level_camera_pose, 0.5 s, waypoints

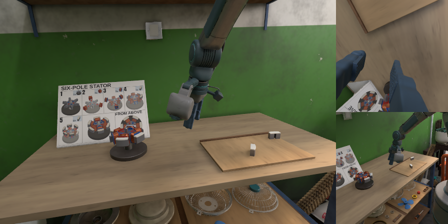R 64 215 603, -17 95 27, -50 15 -85, 50. Base. Camera 344, -1 27 96, 100 5 0
R516554401483595527450515415050 B500500500

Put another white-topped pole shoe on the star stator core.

R565557389473595519454505411050
